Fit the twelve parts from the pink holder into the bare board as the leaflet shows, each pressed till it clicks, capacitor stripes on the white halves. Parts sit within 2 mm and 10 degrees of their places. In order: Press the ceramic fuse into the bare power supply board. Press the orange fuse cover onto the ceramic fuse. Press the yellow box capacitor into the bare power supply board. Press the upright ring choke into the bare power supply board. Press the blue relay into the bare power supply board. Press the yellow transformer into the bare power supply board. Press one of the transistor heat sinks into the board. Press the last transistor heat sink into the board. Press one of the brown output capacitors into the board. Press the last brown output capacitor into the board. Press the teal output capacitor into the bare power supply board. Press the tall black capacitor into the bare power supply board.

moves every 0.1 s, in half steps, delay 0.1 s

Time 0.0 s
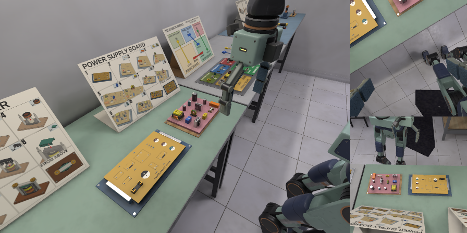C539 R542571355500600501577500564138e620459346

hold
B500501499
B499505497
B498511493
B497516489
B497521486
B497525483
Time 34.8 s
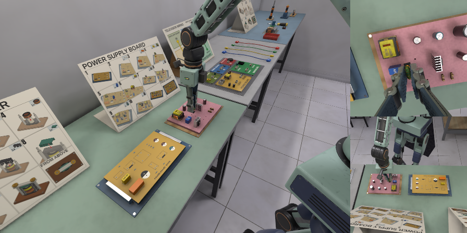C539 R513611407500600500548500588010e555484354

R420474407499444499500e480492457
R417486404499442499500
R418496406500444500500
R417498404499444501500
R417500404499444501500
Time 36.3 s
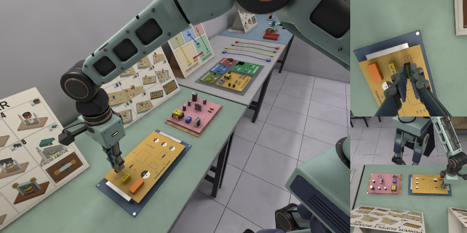C539 R451614337500600500419500558010e529502331

hold
hold
hold
R499502501
R499506501
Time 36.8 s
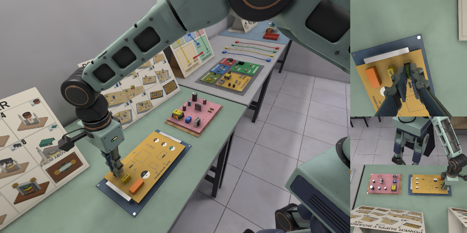C539 R451616337500600500418500557010e528504331

R500510500
R500512500
R500512500
R500510500
hold
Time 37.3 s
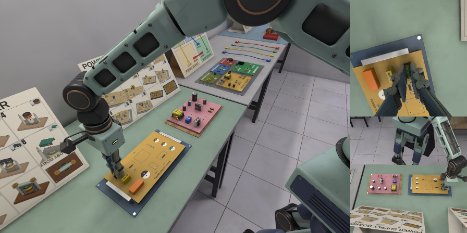C539 R450619337500600500418500557010e527505331

R500504500
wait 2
R500512500
R500518500
R500520500
R500518500
R500508500
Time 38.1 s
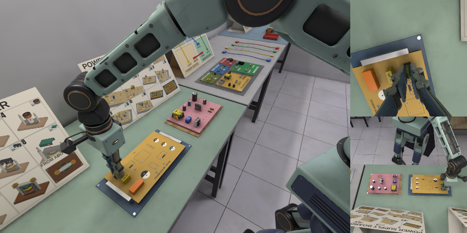C539 R450619337499600500418500557010e527506331

R500496500
R500494500
hold
hold
R500494500501500499510
R500494500501500499507
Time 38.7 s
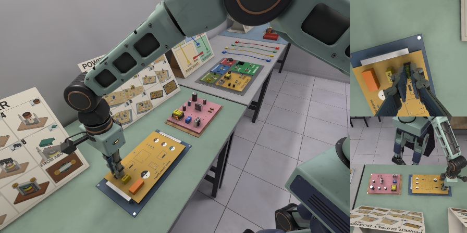C539 R450619337500600500418500557010e527505331

hold
hold
R500494500
R500478500
R500462500e510480493
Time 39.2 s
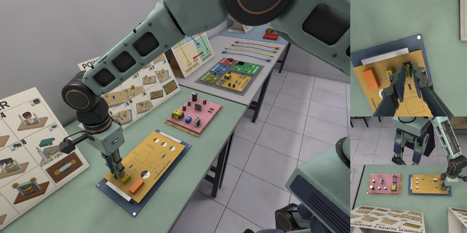C539 R450618337500600500418500557017e527505331

R503452503e512474492
R515454514500510500521
R531462534500524500500
R553472557500540500500
R570480578500554500500
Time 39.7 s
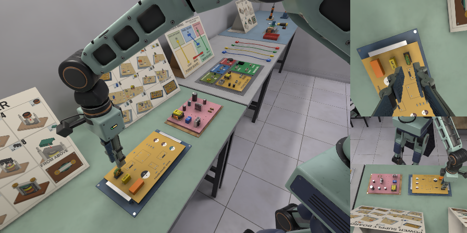C539 R454607340500600501423499564028e532497331

R583486590499562499500
R587492594499566499500
R586496596500566500500
R587498597500566500500
R587500594499566499500
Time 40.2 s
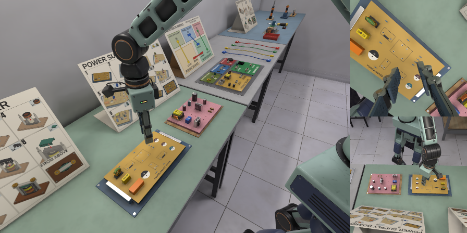C539 R475603363499600500469499595038e545484337

R586504593499566499500
R584510594501564499500
R586520593501564499500e514500524
R578530586501560499500
R567542572499550499500
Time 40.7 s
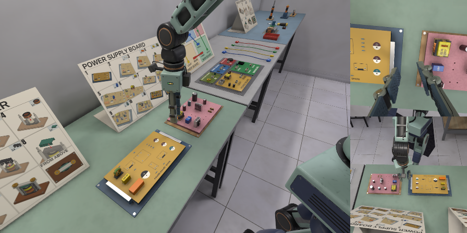C539 R499605389499600500531500595038e553480345

R546546553500536500500
R528542531501522499500
R509526511
R500510503
hold
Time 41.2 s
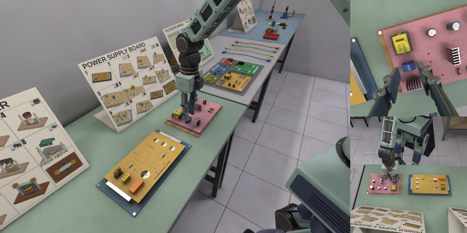C539 R510615401500600500557500582038e552485352

hold
hold
R500510500
R501518501
R501522501
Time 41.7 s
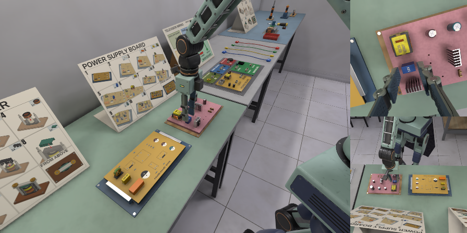C539 R510617401500600500557500582038e551486352

R500518500
R500514500
R500508500
R500504500
R500502500500500500462
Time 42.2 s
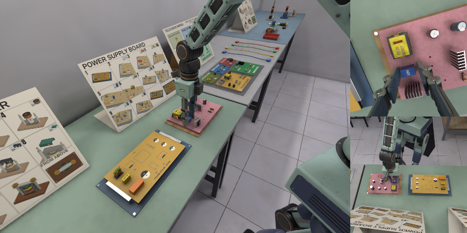C539 R510621402500600500557500582038e550488354

hold
hold
hold
hold
hold
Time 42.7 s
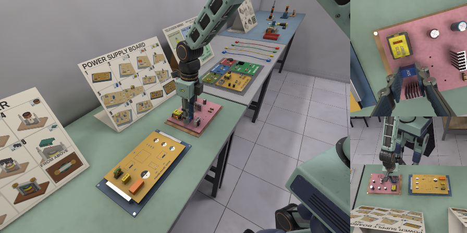C539 R510621402500600500557500582027e550488354

R500498500
R499484499
R497468494500504500500
R486452474500522500500
R471442449500540500500
R457446425500556500500
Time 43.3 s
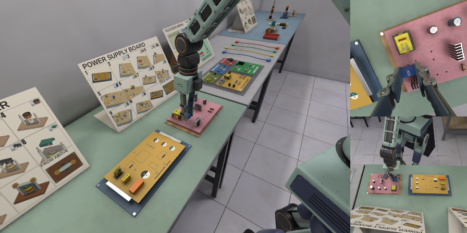C539 R508613398500600500566500576027e551484350

R450458410499570499500
R447476404499574499500
R444486402500576500500
R445496406500576500500e472506425
R447504407499576499500e470514426
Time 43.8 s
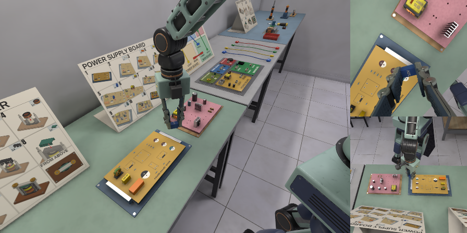C539 R496605376500600501596500526027e547479330

R444514405497576500500
R447522407500574500500
R450532416500568500500
R459540427500558500500
R474538454500536503500
